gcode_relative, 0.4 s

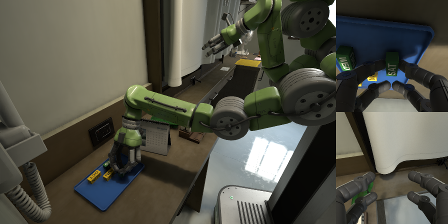R 380 -279 358, 68 -39 -62, -50 -86 0, 50, tips 19 -33 146, 18 33 146, -18 33 146, -18 -33 147. L 651 201 37, 12 48 -87, -97 24 0, 14, tips 18 15 146, 18 -16 146, -18 -9 143, -18 8 143. Camera 413 555 505, 17 -84 -51, -98 -20 0

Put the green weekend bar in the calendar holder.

T1 G91 G1 X0.0 Y0.0 Z0.0 A0.0 B0.0 C0.0 S50.3
T2 G91 G1 X-33.3 Y-10.9 Z56.4 A-1.5 B0.2 C-3.1 S0.0
T2 M100 (thumb) 0.0 -1.0 0.2
T2 M100 (index) 0.0 1.0 -0.3
T2 M100 (middle) 0.0 -0.3 1.1
T2 M100 (ring) 0.0 0.8 0.2
